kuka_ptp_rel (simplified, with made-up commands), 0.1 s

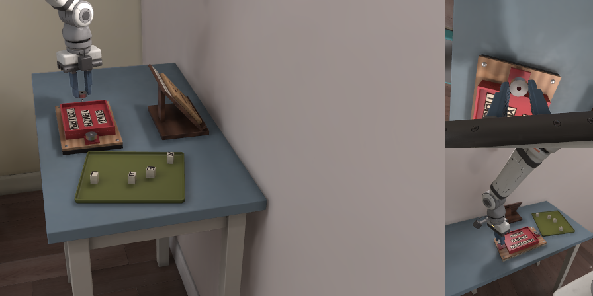R joints -35 28 111 0 42 -76, 462 282 926, -1 0 -100, 94 35 -1, 27. Torso joints 496. Base. Camera 368 -1226 1596, 28 82 -49, 95 -30 5

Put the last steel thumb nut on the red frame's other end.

PTP_REL {A1 -0.12, A2 0.03, A3 0.41, A4 -0.44, A5 -0.84, A6 0.44}
GRIP(17.8)
